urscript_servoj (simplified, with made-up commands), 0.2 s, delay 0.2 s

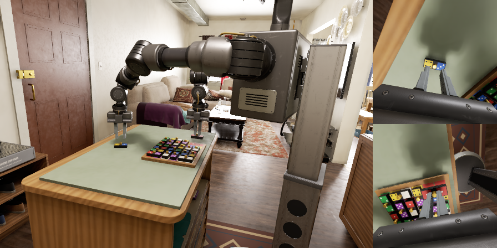R joints 94 4 -111 115 -69 -5 90, 392 -46 89, 0 0 -100, -94 -34 0, 10. L joints 92 6 -131 46 -59 29 -90, 673 210 70, 0 0 -100, -73 -68 0, 25. Torso joints 792. Base. Camera -167 872 413, 55 -80 -25, -82 -58 5
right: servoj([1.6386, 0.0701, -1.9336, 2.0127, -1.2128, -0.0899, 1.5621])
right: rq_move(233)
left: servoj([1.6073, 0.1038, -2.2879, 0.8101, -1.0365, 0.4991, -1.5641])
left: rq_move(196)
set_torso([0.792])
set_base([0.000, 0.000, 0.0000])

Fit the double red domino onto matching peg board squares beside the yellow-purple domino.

right: servoj([1.5770, 0.0542, -1.9710, 1.9642, -1.1924, -0.1459, 1.5290])
right: rq_move(255)
left: servoj([1.5290, 0.0796, -2.2286, 0.6985, -1.0755, 0.4591, -1.6445])
set_base([0.000, 0.000, -0.0005])
